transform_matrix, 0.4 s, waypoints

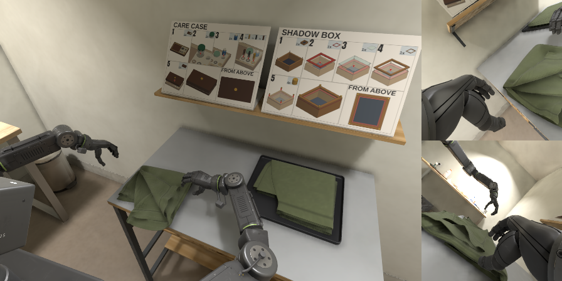R 587 -78 70, 4 62 -78, 6 78 62, 42, tips 13 12 104, 18 67 105, 3 67 105, -11 67 102, -23 69 92. L 597 279 131, -1 -15 -99, -94 35 -5, 48, tips 12 -9 104, 18 -69 105, 3 -70 105, -10 -70 102, -23 -72 92. Base. Camera 17 -374 782, 75 26 -60, 30 -95 -3
right matrix: -0.997 0.058 0.042 0.587 0.071 0.779 0.623 -0.078 0.003 0.624 -0.781 0.070; gripper: 0.042; thumb: 0.013 0.012 0.104; index: 0.018 0.067 0.105; middle: 0.003 0.067 0.105; ring: -0.011 0.067 0.102; little: -0.023 0.069 0.092
left matrix: -0.354 -0.935 -0.007 0.597 -0.924 0.351 -0.150 0.279 0.143 -0.047 -0.989 0.131; gripper: 0.048; thumb: 0.012 -0.009 0.104; index: 0.018 -0.069 0.105; middle: 0.003 -0.070 0.105; ring: -0.010 -0.070 0.102; little: -0.023 -0.072 0.092
base: 0.000 0.000 0.000

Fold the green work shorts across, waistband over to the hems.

right matrix: -0.997 0.049 0.053 0.549 0.073 0.721 0.689 -0.056 -0.004 0.691 -0.722 0.066; gripper: 0.043; index: 0.018 0.066 0.105; ring: -0.011 0.068 0.102
left matrix: -0.351 -0.936 -0.005 0.597 -0.925 0.348 -0.152 0.279 0.145 -0.048 -0.988 0.131; gripper: 0.047; thumb: 0.012 -0.010 0.104; middle: 0.003 -0.069 0.105
